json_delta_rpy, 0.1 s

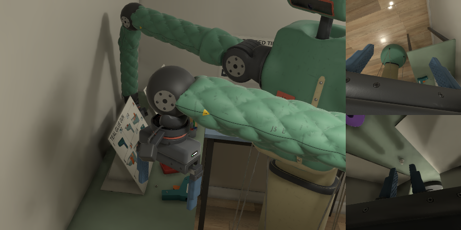R -51 -839 858, 2 49 -87, -100 5 0, 24. L 797 -26 1415, 0 0 -100, 0 -100 0, 110. Base. Camera 1273 329 1888, -71 -53 -46, -62 79 5

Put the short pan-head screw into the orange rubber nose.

{"right": {"position": {"x": 0.5, "y": 1.4, "z": -5.1}}}
